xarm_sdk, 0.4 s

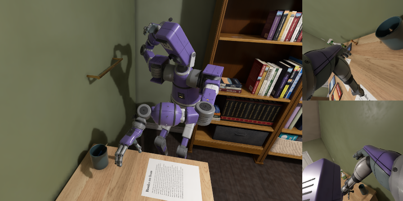R 173 -176 618, 74 58 -34, 67 -64 37, 96, tips 15 -12 123, 21 106 124, 4 106 125, -13 107 122. L 682 -12 144, 26 28 -93, -94 28 -18, 96, tips 15 20 119, 21 -113 120, 4 -114 121, -13 -114 118. Camera 1082 309 752, -76 -41 -51, -50 87 4
right.set_servo_cartesian([172.5, -175.9, 618.4, 132.4, -60.1, 89.6])
right.set_gripper_position(850)
right.move_thumb(14.9, -12.1, 123.1)
right.move_index(21.1, 105.7, 124.2)
right.move_middle(3.9, 106.3, 125.3)
right.move_ring(-12.5, 106.7, 121.6)
left.set_servo_cartesian([682.2, -11.6, 144.0, -169.2, 19.3, -102.9])
left.set_gripper_position(850)
left.move_thumb(14.8, 19.5, 119.0)
left.move_index(20.9, -112.8, 120.1)
left.move_middle(3.9, -113.7, 121.1)
left.move_ring(-12.7, -113.8, 117.5)

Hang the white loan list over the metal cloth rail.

right.set_servo_cartesian([172.4, -175.7, 618.5, 132.4, -60.0, 89.5])
right.move_thumb(14.9, -12.0, 123.1)
right.move_ring(-12.6, 106.7, 121.6)
left.set_servo_cartesian([643.2, 76.4, 115.3, -172.8, 10.7, -88.7])
left.move_thumb(14.9, 19.1, 119.1)
left.move_index(20.8, -113.0, 120.0)
left.move_middle(3.9, -113.9, 121.1)
left.move_ring(-12.7, -113.8, 117.6)
